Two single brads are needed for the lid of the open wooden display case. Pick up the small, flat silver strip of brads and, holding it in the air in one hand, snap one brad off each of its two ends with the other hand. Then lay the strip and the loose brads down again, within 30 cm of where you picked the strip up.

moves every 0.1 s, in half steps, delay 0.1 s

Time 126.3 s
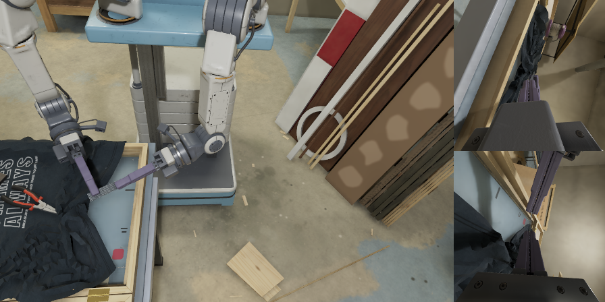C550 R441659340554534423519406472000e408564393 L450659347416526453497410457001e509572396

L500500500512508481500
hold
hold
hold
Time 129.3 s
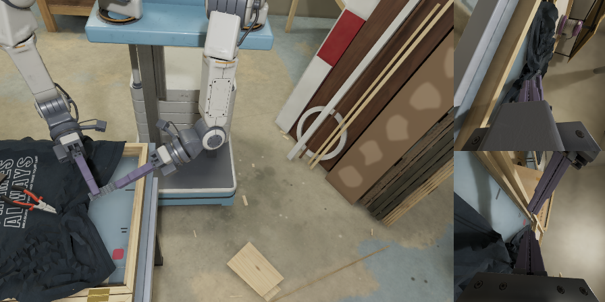C550 R441659340554534423519406472000e408564393 L451659347417541461482415450001e509564398

L501502502522514468500
L501500502520512471500
L502502499517510473500
L502502499515508479500
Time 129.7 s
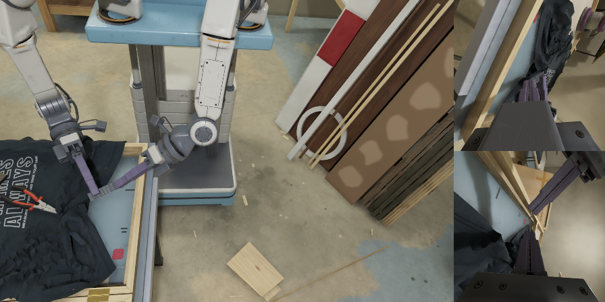C550 R441659340554534423520406472000e408564393 L451659348424560474463428442000e508558401

L499500498511508484500
L499500498
hold
L499500498501500497500
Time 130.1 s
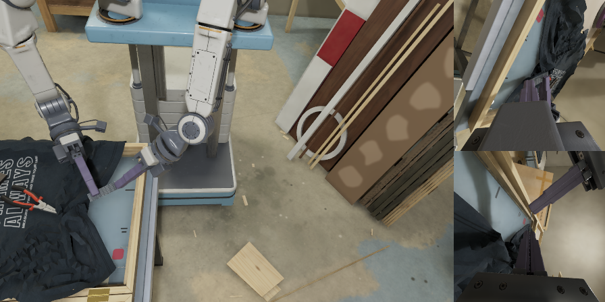C550 R441659340554534423520406472000e408564393 L451659348430569482453436439000e507556402

hold
hold
hold
R500500500500500500500 L500500500
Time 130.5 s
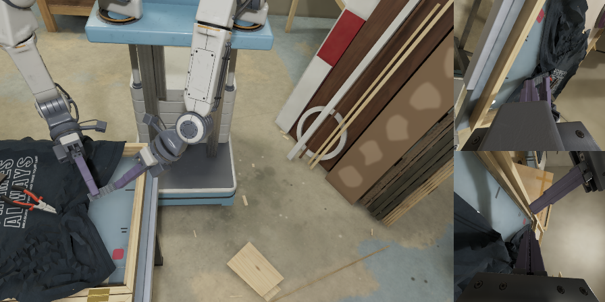C550 R441659340554534423520406472000e408564393 L451659347431570483452437439000e507556402

hold
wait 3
L499498503495498508510
L500498504490494518508
L500500504483490527500
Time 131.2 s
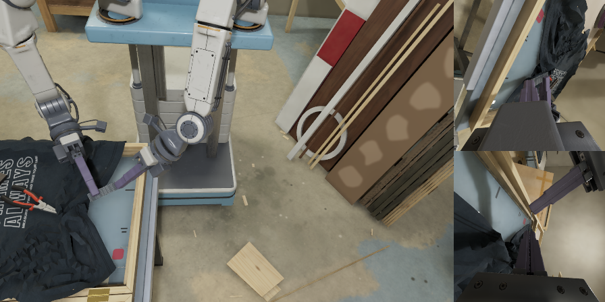C550 R441659340554534423520406472000e408564393 L451659348430569482453436439000e507556402

L503500501479486531500
L502500499476484534500
L503498498474482535500
L502500499474482537500
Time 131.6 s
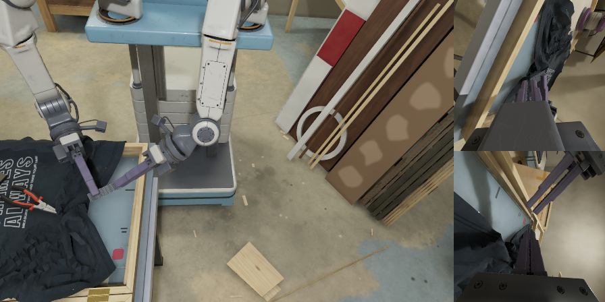C550 R441659340554534423520406472000e408564393 L451659348421554470469424444006e509559400

L502498496474482537500
L501500497474482537500
L501498497474482535500
L499500498474484535500
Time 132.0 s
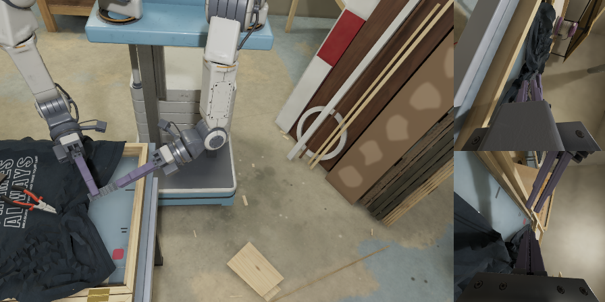C550 R441659340554534423520406472000e408564393 L451659348416531455492411454006e509569397

L498500497476486534500
L496500498480488529500
L496500498485490521500
L497498499490494513500
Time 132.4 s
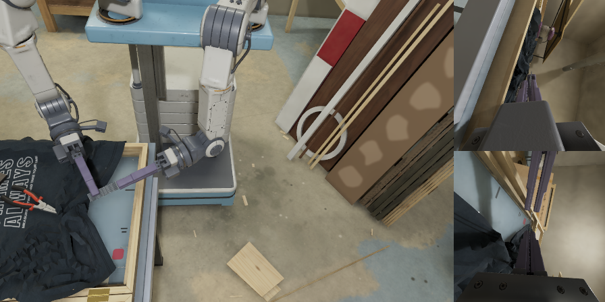C550 R441659340554534423520406472000e408564393 L451659347417507445513406467006e507582395

hold
hold
hold
hold
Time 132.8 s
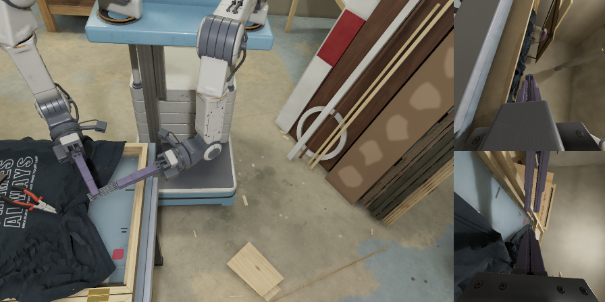C550 R441659340554534423520406472000e408564393 L451659347418500443519406472006e506586395

L499500498
L496500498
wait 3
L501500502
hold
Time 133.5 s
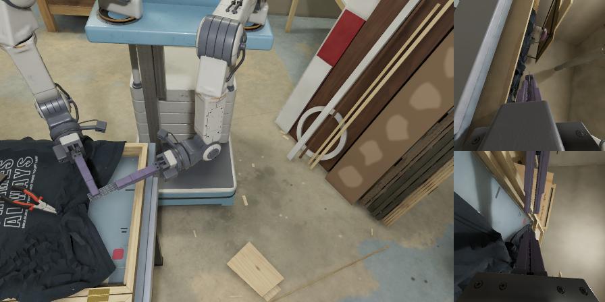C550 R441659340554534423520406472000e408564393 L450659347418500443519406472006e506586395

hold
hold
L500500500500500500494
hold
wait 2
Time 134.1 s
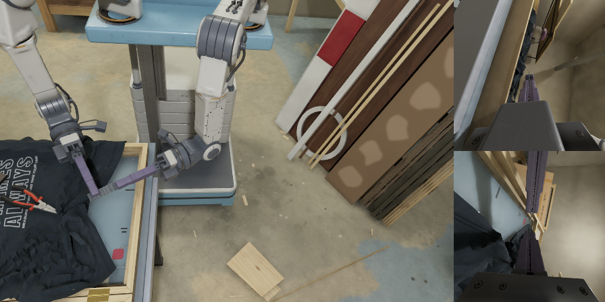C550 R441659340554534423520406472000e408564393 L450659347418500443519406472000e506586395

L500500500495500496500
L500500500488500491500
L500500500480500486500
L500500500475500482500
L500500500474500481500
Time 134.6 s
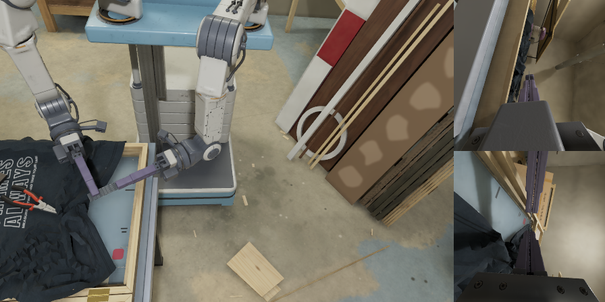C550 R441659340554534423520406472000e408564393 L450659347418500443516404477000e506586395

L500500500478500483500
L500500500484500489500
hold
hold
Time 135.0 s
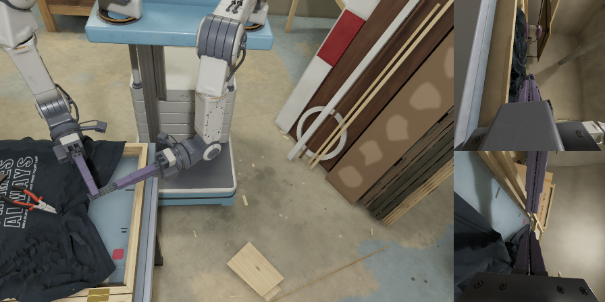C550 R441659340554533422519406473002e408564393 L450659347418500443507401489001e506586395

hold
L500502500508500505500
L500502500516500511500
L500500500524500516500
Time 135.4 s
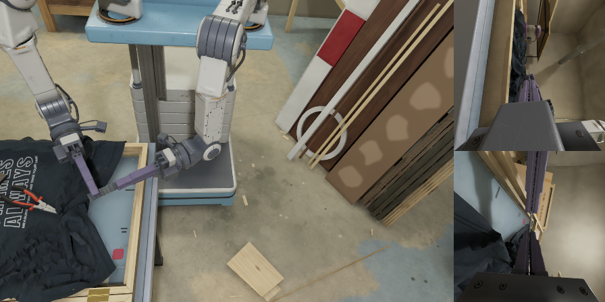C550 R441659340554533422519406473002e408564393 L450659347418500443508401489001e506586395

L500500500527500517500
L501500502523500514500
L501500502515500509500
L504500502
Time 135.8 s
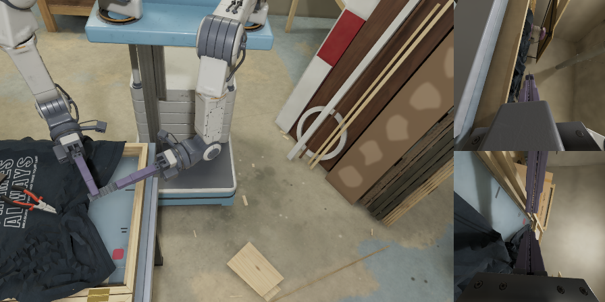C550 R441659340554534423520406473000e408564393 L450659347418500443517405475000e506586395

L504500502
L507500503
hold
hold
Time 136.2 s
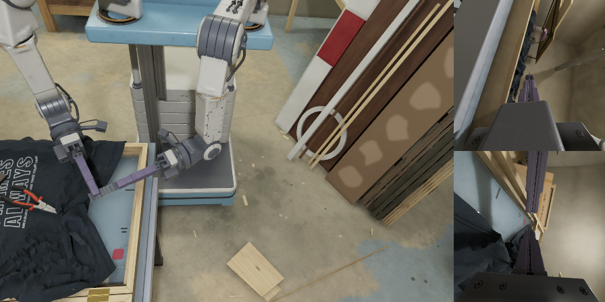C550 R441659340554534423520406472000e408564393 L451659347418500443519406472000e506586395

L504500502
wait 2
L503500501
L500500500
hold
L499500498
hold
L500500500500500500510
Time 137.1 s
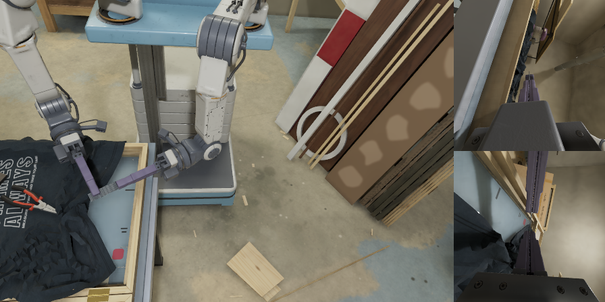C550 R441659340554534423520406472000e408564393 L451659347418500443519406472000e506586395

L500500500500498500507
hold
hold
hold
